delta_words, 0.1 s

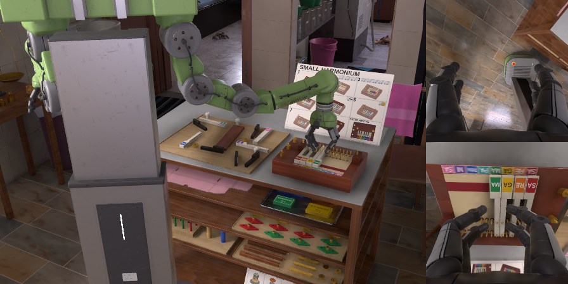R 372 823 1558, 0 100 0, -88 0 47, 33, tips 18 -25 147, 18 24 147, -18 24 147, -18 -24 147. L -667 704 1734, 0 100 0, 100 0 2, 126, tips 18 74 147, 18 -74 147, -18 -74 147, -18 74 147. Base. Camera 1715, -2 45 89, 100 4 0

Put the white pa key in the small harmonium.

R left 9 up 13 away 10 ccw 2 open 11t500495500i500506500m500506500r500494500 L right 0 tipaway 0 B500500500
